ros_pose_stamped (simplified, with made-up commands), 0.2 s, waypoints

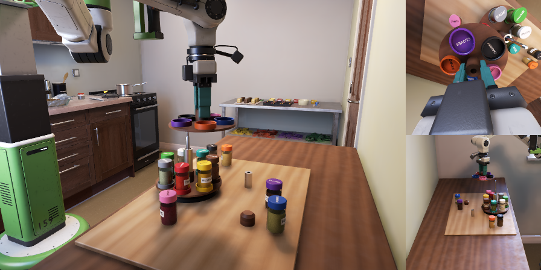R 742 -64 279, 1 0 -100, -61 79 -1, 33. Base. Camera 1016 -684 386, -39 89 -24, 92 40 -1
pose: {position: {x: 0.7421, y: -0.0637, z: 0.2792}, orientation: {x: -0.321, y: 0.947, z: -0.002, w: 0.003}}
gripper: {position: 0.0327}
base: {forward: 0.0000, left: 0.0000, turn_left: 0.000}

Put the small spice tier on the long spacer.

pose: {position: {x: 0.7257, y: -0.0473, z: 0.2937}, orientation: {x: -0.244, y: 0.970, z: -0.002, w: 0.002}}
gripper: {position: 0.0228}
base: {forward: 0.0004, left: 0.0002, turn_left: 0.000}
